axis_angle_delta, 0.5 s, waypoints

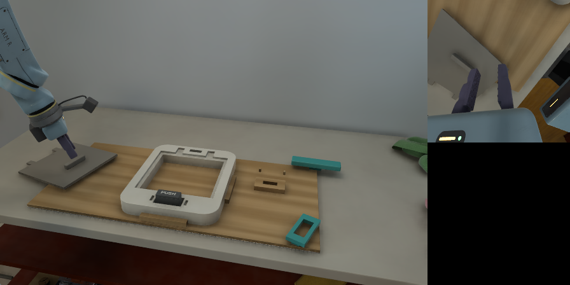R 463 44 98, 17 -29 -94, -80 -60 4, 30. Base. Camera -192 -414 507, 87 18 -46, 20 -98 1

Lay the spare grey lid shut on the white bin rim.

position: 4.8 3.5 0.4; rotation: -0.33 -0.35 0.88 34.4
base: 0.0 0.0 0.0
